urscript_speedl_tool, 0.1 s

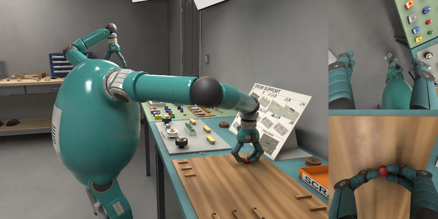R 323 461 959, 2 100 1, 98 -2 22, 13, tips 0 -17 129, 12 14 131, -12 13 131. L -330 120 1737, 4 100 4, 94 -2 -34, 126, tips 0 75 145, 12 -74 147, -12 -74 147. Base. Camera 469, -1 24 97, 100 2 0

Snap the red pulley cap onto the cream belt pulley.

speedl(in_tool([0.000, 0.000, -0.073, 0.00, 0.00, 0.00]), a=5) # right
rq_move(255) # right
set_thumb([0.000, 0.000, 0.000]) # right
set_index([0.000, 0.000, 0.000]) # right
set_middle([0.000, 0.000, 0.000]) # right
speedl(in_tool([0.000, 0.000, 0.000, 0.00, 0.00, 0.00]), a=5) # left
rq_move(0) # left
set_thumb([0.000, 0.000, 0.000]) # left
set_index([0.000, 0.000, 0.000]) # left
set_middle([0.000, 0.000, 0.000]) # left
set_base([0.000, 0.000, 0.00])
